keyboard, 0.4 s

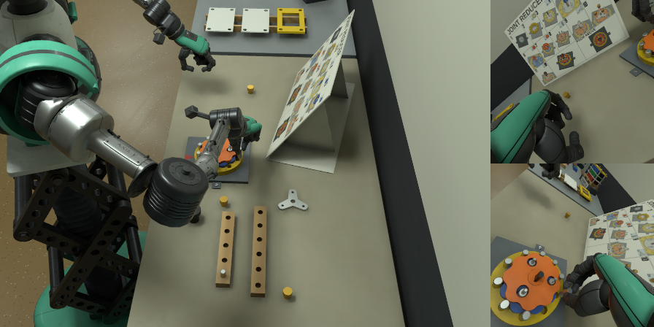R -15 980 1012, 1 100 2, 39 -2 92, 3, tips 15 37 124, 24 55 125, 6 56 125, -10 42 56, -22 42 51. L -144 952 1316, 1 100 0, -100 1 4, 11, tips 17 -28 106, 17 -66 108, 6 -44 74, -10 -40 66, -21 -39 59. Base. Camera 1051, 0 72 70, 100 0 0

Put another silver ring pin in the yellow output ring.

R> a2 f1 x3
